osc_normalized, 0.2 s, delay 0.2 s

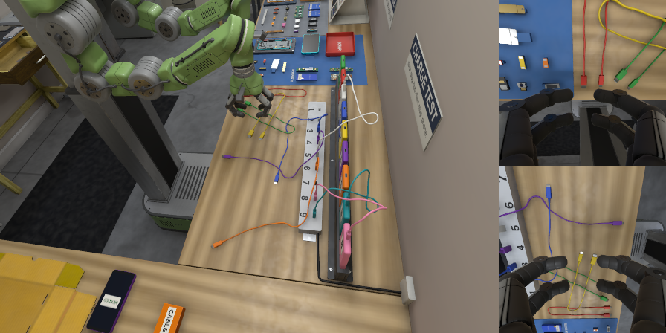R 517 -187 157, 0 1 -100, -100 0 0, 36, tips 19 -26 130, 18 26 131, -18 26 131, -18 -26 131. L 429 138 107, -5 -4 -100, -1 -100 4, 25, tips 19 21 131, 18 -20 130, -18 -20 131, -18 20 131. Base. Camera 708 -840 756, -21 59 -78, 98 17 -14

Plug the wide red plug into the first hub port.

[0.000, 0.000, 0.000, 0.000, 0.000, 0.000, 0.43, 0.000, 0.000, 0.000, 0.000, 0.000, 0.000, 0.000, 0.000, 0.000, 0.000, 0.000, 0.000, 0.044, -0.017, -0.161, 0.000, 0.000, 0.000, 0.61, 0.000, 0.000, 0.000, 0.000, 0.000, 0.000, 0.000, 0.000, 0.000, 0.000, 0.000, 0.000, 0.000, 0.000, 0.000]
